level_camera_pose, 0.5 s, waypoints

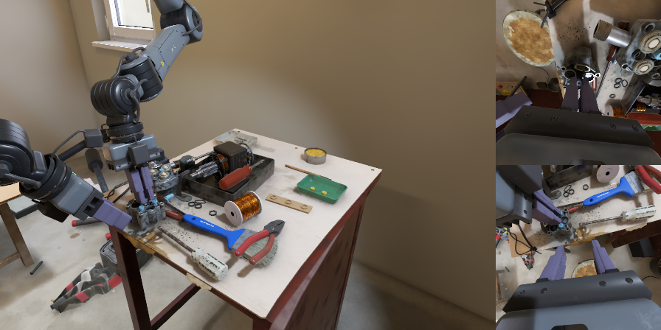R -240 348 462, 38 81 45, 76 0 -65, 50. L -216 374 562, 17 97 -18, 72 0 70, 9. Base. Camera 440, 0 47 88, 100 -1 0
R440587366538581545576500435050 L446594391517597482572500570009 B500500500

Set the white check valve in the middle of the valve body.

R440587365 L447594390500600500572500570000
